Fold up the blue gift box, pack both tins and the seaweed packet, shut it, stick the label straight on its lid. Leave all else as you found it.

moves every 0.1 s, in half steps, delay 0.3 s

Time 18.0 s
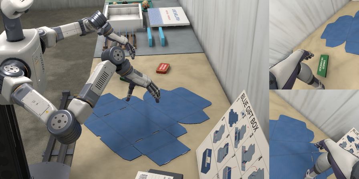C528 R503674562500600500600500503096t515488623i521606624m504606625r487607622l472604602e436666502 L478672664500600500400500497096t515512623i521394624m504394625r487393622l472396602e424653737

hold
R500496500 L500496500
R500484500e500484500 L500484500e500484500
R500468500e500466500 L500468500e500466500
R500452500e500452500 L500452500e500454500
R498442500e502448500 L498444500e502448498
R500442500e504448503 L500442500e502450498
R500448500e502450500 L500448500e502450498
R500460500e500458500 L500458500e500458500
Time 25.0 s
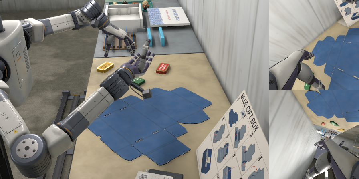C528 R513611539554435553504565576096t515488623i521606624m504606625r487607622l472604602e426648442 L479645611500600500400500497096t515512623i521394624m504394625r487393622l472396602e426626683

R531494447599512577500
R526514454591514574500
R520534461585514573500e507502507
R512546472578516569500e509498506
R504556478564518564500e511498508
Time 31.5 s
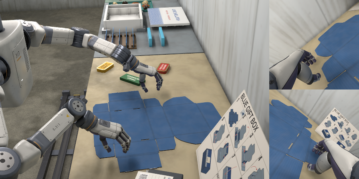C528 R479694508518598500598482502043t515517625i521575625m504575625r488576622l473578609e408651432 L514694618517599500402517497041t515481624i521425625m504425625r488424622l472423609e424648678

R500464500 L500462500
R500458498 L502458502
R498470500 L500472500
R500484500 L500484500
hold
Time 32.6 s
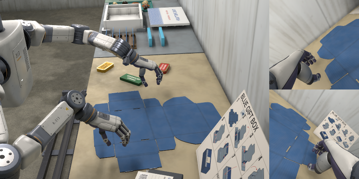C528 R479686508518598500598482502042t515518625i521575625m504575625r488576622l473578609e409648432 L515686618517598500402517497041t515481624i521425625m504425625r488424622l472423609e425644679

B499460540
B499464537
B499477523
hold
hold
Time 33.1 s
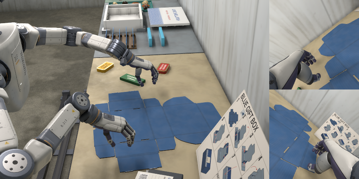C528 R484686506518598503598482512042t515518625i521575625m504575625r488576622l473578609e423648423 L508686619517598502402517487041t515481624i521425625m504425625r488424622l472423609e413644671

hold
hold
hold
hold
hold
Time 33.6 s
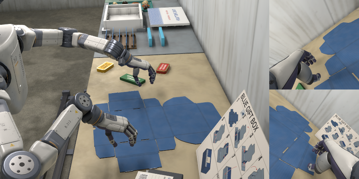C528 R484686507518598502597482514042t515518625i521575625m504575625r488576622l473578609e424648422 L507686621517598502403517485041t515481624i521425625m504425625r488424622l472423609e411644670

hold
Lt500501501i500498501m500501499
Lt500508502i499490502m500512493r500507498l500502500
Lt500519501i497480501m501525477r501523486l503518495
Lt500525499i495475498m502529459r502533466l507535479
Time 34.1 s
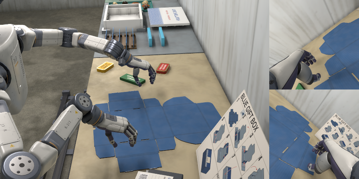C528 R484686506518598502597482514042t515518625i521575625m504575625r488576622l473578609e424648422 L507686620517598502403517485041t515482624i521425625m504425625r488424622l472423609e411644670

Lt500522497i495481497m502518462r502526453l506534461
Li497489497r502511462l505518458
Lm500502491r501502480l501503473
Lm500500495l500500488
Lm500499496r500500498l500499497
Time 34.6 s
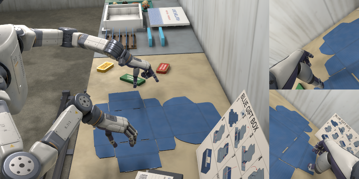C528 R484686506518598502597482514042t515518625i521575625m504575625r488576622l473578609e424648422 L507686620517598502403517485067t515509624i516396625m506457582r490460579l480460580e411644670

Rt500499500i500502501m500499499 Lr500500498l500500498
Rt500492501i499510502m500488493r500493498l500498500
Rt500481501i497520501m501475477r501474484l503483496
Rt501476499i495525498m502471459r502465463l506464479
Rt500478497i495519497m501482461r502475455l506465461
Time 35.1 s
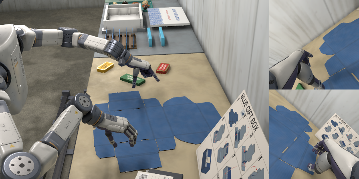C528 R484686506518598502597482514044t515516625i521579626m504572623r488574621l473577609e424648422 L507686620517598502403517485072t515512623i515394624m506456574r490460567l479461560e411644670

Rt500487497i498510497m501494474r501490466l502480459
Ri499503499l501496475
Rm500500496l500502490
Rm500500498r500500498l500501496
Rr500500498l500501497
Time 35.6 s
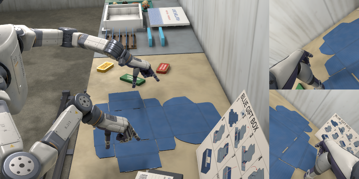C528 R484686506518598502597482514069t515489623i516603625m506544577r490540573l478538567e424648422 L507686620517598502403517485072t515512623i515394624m506456574r490460566l479461560e411644670

Rr500500498
R492504511t500506501i500495501r500501497 L498502491500506500500
R479508532500500502500l501500499 L496504479502518502500
R459518561t500509501i500492501 L492508460503534505500
R441524588499500504500t500507501i500493501 L490512441503550507500
R428532604499500506500t500511498i499487494 L487516426503560507500
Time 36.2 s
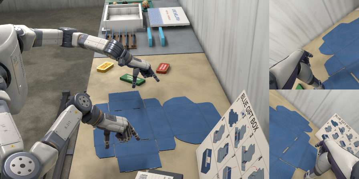C528 R484687507518598503597482514067t515491624i515602625m506544574r490540567l478539560e425648423 L507686619517598502402517488072t515512623i515394624m506456574r490460566l479461560e411645670

R424532611499500506500t500510495i499490495e551580612 L485516421503564507500
R424532613499500506500t500511500i500491501m500500499r500500498l500500499e542576623 L485514421505566507500
R424530613t500500499i500501500m501500500r500500499l500499500e533570629 L485514423505566507500
R430528602499498506500t501504495i501495489e518562622 L485514423505564507500
R442524584t501508484i501493483m500500501l500500501e510548602 L485516421503564507500
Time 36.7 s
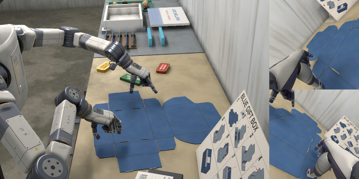C528 R466694533513599502598486514042t515507621i515586622m506544574r490540566l479539559e437669447 L503690601511599499408511539072t515512623i515394624m506456574r490460566l479461560e415643668

R460518557499500504500t501511493i501497500m499500500l500501500e502530570 L486514420505566507500
R480510529t499498498i500501499 L486514420505566507500
Rt499500497i500500498 L487514426505560507500
Rt499505498i501490493m500500498r500500499l501500499 L487514432503554507500
Rt499500497i500498495m501500500r500500501l501499500 L490510449501542504500
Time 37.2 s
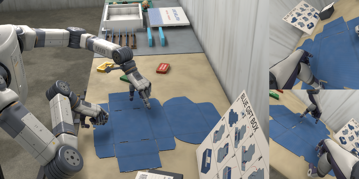C528 R454699552511599501598489514031t516516613i516580616m506543574r490540566l478540559e439679469 L499694582504600499442503582072t515512623i515394624m506456574r490460566l479461560e426642659

Rt500501500i500499499r501500500 L493506472502524502500
Rt501498496i500504498m500500501r500500501
Ri500502499 L500498500500502500500
hold
hold
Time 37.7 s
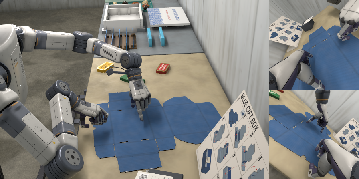C528 R454699552510599501598489514028t516517610i516577609m506543574r490540566l479539559e439679469 L497696571500600500468500595072t515512623i515394624m506456574r490460566l479461560e432645650

hold
R502512500 L500512498
R506526499 L500526498
R506534499 L500540498502498502500
R506532499 L500544500
R504526499 L500544498500500500500
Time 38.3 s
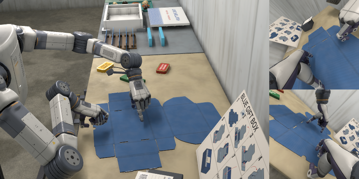C528 R454701552511599501598489514030t516516607i516578608m506544574r490540566l479539559e439679468 L497698571500600500469500595072t515512623i515394624m506456574r490460566l479461560e432646650

R506520499 L500538500
R506514501 L498536502
R512512502 L496544501e496512497
R520510502 L493546503
R526510503 L489546504t501496502
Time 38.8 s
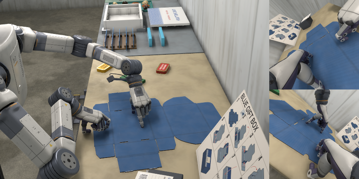C528 R455707551511599501598489514030t516516607i516578608m506544574r490540566l479539559e437680466 L497704570501600499468501595074t515514622i515395624m506456574r490460566l479461560e432649648

R528510504 L489546504t502495502i502498500
R526508503 L487546503
R522506502500500500500 Lt505495502i505499500
R520504500t500501500 Lt507495502
R520496500t500503499 Lt509494502i507500501
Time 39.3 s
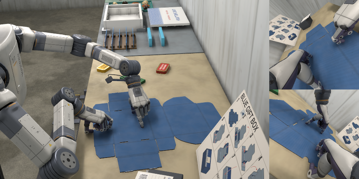C528 R458707552510599502598490515030t516515607i516578608m506544574r490540566l479539559e437680466 L496704570502600500468501595074t511515622i512395623m506456574r490460566l479461560e432648649

R520486502e514490503 Lt509494503
R522476502t499505498 Lt509493503i507501502
R524468503 L489546502t510493503i507502501
R532462504t498507497 Lt511493503
R542458506t498508496 Lt511492503i507502501
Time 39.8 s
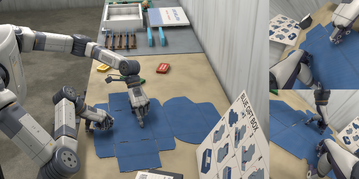C528 R459705552510600502598490515034t517512609i516578608m506544574r490540566l479539559e439678467 L496704570502600501467500595075t511514622i513393623m506456574r490460566l479461560e432648649

R551458508t498509495 L493544503t512492503
R558462508t499510494 L495544503t514491503i508502501
R560472504501502494500t501510494 L497544504
R568482498502502490500t502510495 L499546504t515490504
R573498484501502484500t502507496e508478469 L498546502t515490504i507503502
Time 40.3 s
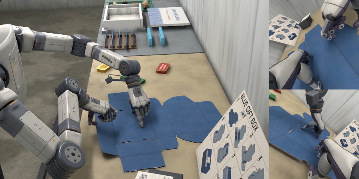C528 R464695553509600502598490515033t514513608i516578608m506544574r490540566l479539559e443675469 L497704570503600500467500595074t511514622i514394623m506456574r490460566l479461560e432648649

R564500474504500482500t501497501 Lt514489504
R557498469503500486500t500494503 L489546502t511488504i504502501
R559504473502500492500t500493503 Lt510487504
R559510479 Lt510487504i503503501
R550514486
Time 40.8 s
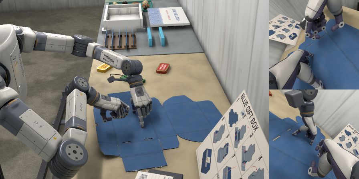C528 R478692550520598503597480514024t516521605i516578608m506544574r490540566l479539559e445671464 L498704571502600500468501595075t517515622i519394624m506456574r490460566l479461560e432648648

R519504486500496502500 Lt509486504i502503501
R485490485499492506500 Lt509485504
R453482478500486512500e495482466 Lt508485504i501502501
R439480469497480516500e491476455 Lt508484504
R441478459494476517500e488468440 Lt508483504i500503501
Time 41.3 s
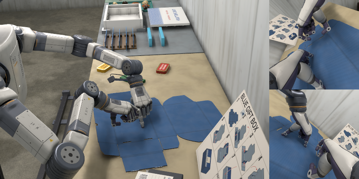C528 R486693545521598503596479516030t516516607i516578608m506544574r490540566l479539559e444668458 L499704570502600500468501595075t517515622i519395624m506456574r490460566l479461560e432649648

R449478449494470517500 Li500503501
R468482426495466515500 Lt508483504i499504501
R485488403495462513500 Lt508482505
R497506405498466508500 L492546500i499505502
R501524425499470506500 Lt508482505
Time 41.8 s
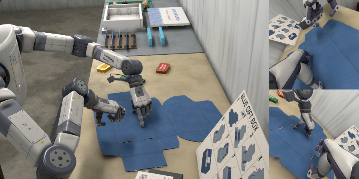C528 R471686533508600502592492538030t516516607i516578608m506544574r490540566l479539559e439659440 L498704571501600500469500595075t516514622i517393623m506456574r490460566l479461560e432648648

R503528458499482504500 Lt509482505i500506502
R507518485500492502500 Li500506502
Lt509481505
hold
R506504499500500502500 Li500507503
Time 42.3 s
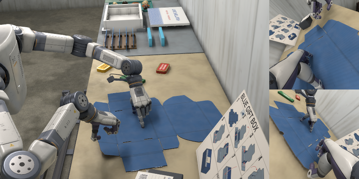C528 R469689518503600502582496556030t516516607i516578608m506544574r490540566l479539559e425648423 L498704571502600500469501595074t515514622i515393623m506456574r490460566l479461560e432649648

Lt509481504
Lt509480504
Li500507502
hold
Lt509478505
R510506502 Li501507502
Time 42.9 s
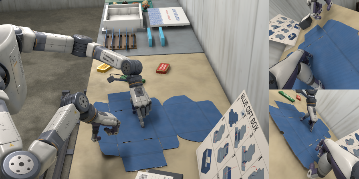C528 R469689518503600502582496557030t516516607i516578608m506544574r490540566l479539559e425648423 L498704570502600500469500595074t515514622i515394623m506456574r490460566l479461560e432648648

R512508502
Lt510477505
Lt510476505
Li501506502
hold
Lt510475505
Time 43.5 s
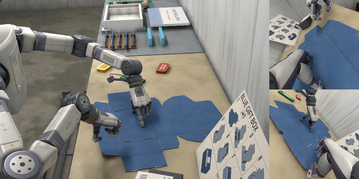C528 R470690518503600502582496557030t516516607i516578608m506544574r490540566l479539559e426648423 L498704570502600500469501595074t515514622i515395624m506456574r490460566l479461560e432649648

R499508516500506500500
R488514538500516498500 Lt510476505
R475524572503526496500 Lt509477505
R466532597503534496500e555598611 Lt509478505
R459536612503540495500e554610646
R459536610501540494500e539604659 Lt509479505
R467542593501534494500e515584636
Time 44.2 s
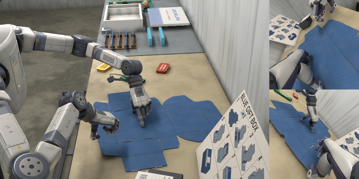C528 R467692524505600502587495549030t516516607i516578608m506544574r490540566l479539559e430655430 L498704570502600500469500595074t515514622i515395624m506456574r490460566l479461560e432648648

R478548569501524496500e498558598 Lt509480505
R497550536500514498500
R507550516
R516538503 L491546502
R516524501 L489546502i501505501
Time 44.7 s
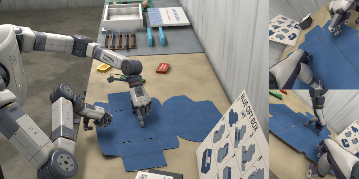C528 R457702550510599502597489520030t516516607i516578608m506544574r490540566l479539559e437679464 L498704570502600500469501595074t515514622i515395624m506456574r490460566l479461560e432648648

R520514502 L485546501t509480505
R526512503 L484546501i501504501
R530512502 L482546500i502504501
R528512502 L480546500i503503501
R524512501i499502502 L480546500t513481505i504503501
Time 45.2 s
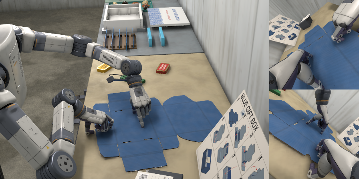C528 R459707551510599502598489518029t516516607i516577607m506544574r490540566l479539559e436680464 L497704570502600500469501595074t513514622i514395624m506456574r490460566l479461560e432649648

R516510501 Lt515481505i505503501
R512504500t501501500 Lt517481505i506503501
R510494500 Lt518481505i507503501
R510484500 Lt519481505i507502501
R510474502e516486503 Lt520481505i508502501
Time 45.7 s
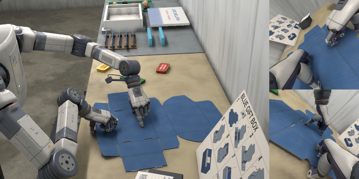C528 R463707552510599502598490519030t516516607i516578608m506544574r490540566l479539559e437679464 L496704570503600501468500595073t509513622i512394623m506456574r490460566l479461560e431648649

R516466503t499500500i500500499 Lt520481504i508502501
R524462505i500499499 Lt519482504
R531462506 L486546499t520482504
R536464505 L488546500i506502501
R542468503500500498500t499501499 L492546500t519482504
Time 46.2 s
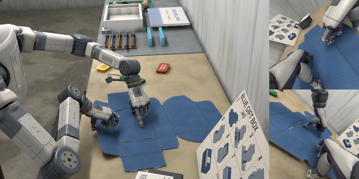C528 R466702552510599502598489519030t516516607i516578608m506544574r490540566l479539559e440676465 L497704570503600501468500595073t513512623i515393623m506456574r490460566l479461560e432648649

R547472499501500494500t499502498 L496546501
R553478488502500488500 L496546501t517483503
R558486477503500484500 L494546501
R561496470503500486500t498502498
R565504470502500492500e501480464 L492546498t512483503i502501500
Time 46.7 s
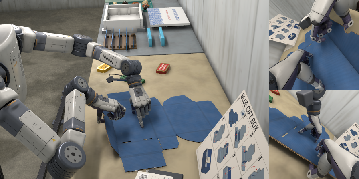C528 R473694553512599502597488519031t517515608i516578608m506544574r490540566l479539559e444674467 L498704571502600501468500595073t517512623i518393623m506456574r490460566l479461560e432648648

R566510477501500496500t498502498e504482470
R563516480e502486480 Lt510482504i501501500
R538512483500498502500t498501499e499490484 Li501500500
R506500483499496504500t498500499 Lt509482504
R470490478498490510500 Lt508483504i500500499
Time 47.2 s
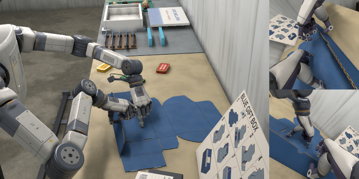C528 R486692547522598504596478519029t517516607i516578608m506544574r490540566l479539559e444669459 L498704571502600501469500595074t519513623i519393623m506456574r490460566l479461560e432649647

R447484469497484514500
R441482459494476517500t499499499 L492546500t507483504i499499499
R445480450494472519500t500498500 Lt507483504i499499499
R463480431492466517500e470444408 Lt506483504i498499499
R480484406495462513500e446424383 Li497499499
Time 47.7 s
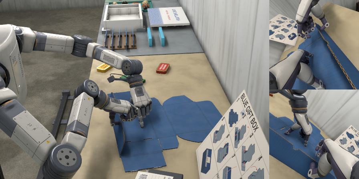C528 R484691543517599504595483525028t515518606i516578608m506544574r490540566l479539559e443667453 L498704571501600500469500595074t518514623i518393623m506456574r490460566l479461560e432649647

R496500401496462509500t501499500e430424382 Lt506484504
R502522411498466508500e426436403 Lt506484504
R505528446499478504500 Lt506484504i498498498
R507522475500488502500 Lt506484504
R507512495500496502500
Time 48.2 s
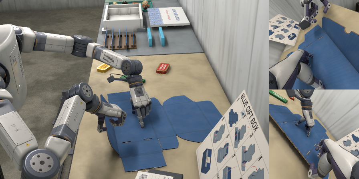C528 R474686524505600502586495551029t515516607i516578608m506544574r490540566l479539559e432653430 L498704570501600501469500595074t517514623i516393623m506456574r490460566l479461560e432649648

Lt506484504
hold
hold
R500516500500502498500 Lt505485504
R498532500503504496500 Li499497498
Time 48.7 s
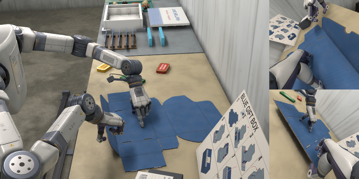C528 R474690517503600502580496560029t516516607i516578608m506544574r490540566l479539559e426648423 L497704570501600501469500595074t516514623i515393623m506456574r490460566l479461560e432649648

R510552500508508491500
R532558502511510486500
R548542504511508486500 Lt505486504
R560518506508502489500
R567496514505494495500
R570488525500484498500
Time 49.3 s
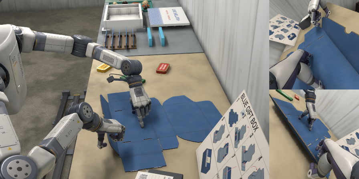C528 R476699518511599507582487555029t516516607i516578608m506544574r490540566l479539559e422653423 L497704570501600501469500595074t515514623i515393623m506456574r490460566l479461560e432649648

R566484538500476500500
R557484550500472500500 Li500496498
R539484561500472500500
R523486568500472500500e550498543
R502490570500474502500 Lt505485504
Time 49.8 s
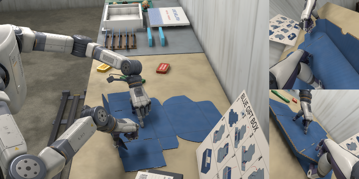C528 R490696523513599511575483563030t516516607i516578608m506544574r490540566l479539559e430654429 L497704570501600500469500595074t515514622i515393623m506456574r490460566l479461560e432649648

R486494567500476502500
R471500563500476502500t500501500
R460506557500478500500 Li499496498
R451514549502478500500
R448522543502478502500t501500500
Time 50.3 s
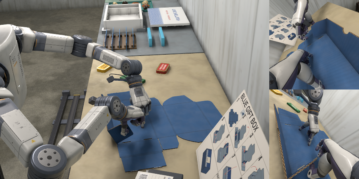C528 R491693539510599513559483579030t515516607i516578608m506544574r490540566l479539559e440654439 L497704570501600501469500595074t515514623i515392623m506456574r490460566l479461560e432649648

R448530532500478502500 Lt505485504
R452534525500480502500t502500500 Lt505484504
R469528514500486500500
R491514504500492500500
R519496488500496502500
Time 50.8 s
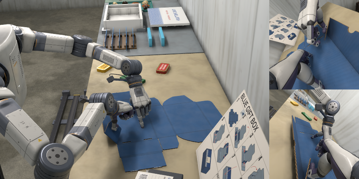C528 R478696550508599515543483589029t515516607i516578608m506544574r490540566l479539559e441658443 L497704570501600501469500595074t515513623i515392623m506456574r490460566l479461560e432649648

R538482473t501499500 Lt505485504
R548460463
R551444461
R559434461t499500500
R567438461500498502500 Li500497498
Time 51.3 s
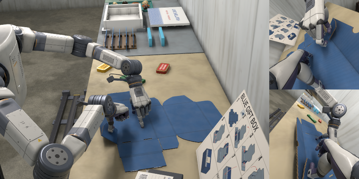C528 R477696549507599515538483591029t517517607i516578608m506544574r490540566l479539559e441656441 L497704571501600501469499595074t515513623i515392623m506456574r490460566l479461560e432649648

R592466458498496502500 Lt505486504
R613504456495494503500
R625538456495494503500e525498530
R627554457496494501500
R625564456496494501500
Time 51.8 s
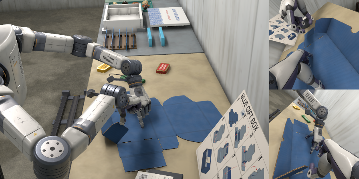C528 R491682539506599515537484592030t516516607i516578608m506544574r490540566l479539559e443647437 L497704570501600501469500595074t515513623i515392623m506456574r490460566l479461560e432649648

R621564457496494501500 Li499497498
R612558460496494501500
R599548465496496501500
R568532477
R535518489496500499500
